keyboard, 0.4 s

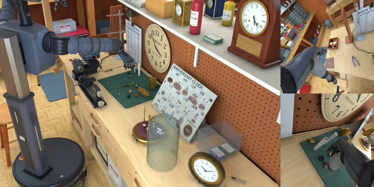R -82 1059 1996, 0 100 0, 85 0 -52, 22, tips 15 21 124, 15 73 125, 6 43 74, -10 40 66, -21 39 60. L -582 654 2196, 0 100 0, -48 0 -88, 96, tips 15 12 123, 21 -106 124, 4 -106 125, -13 -107 122, -28 -104 102. Base. Camera 1111, 0 54 84, 100 0 0

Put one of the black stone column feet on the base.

R> f26
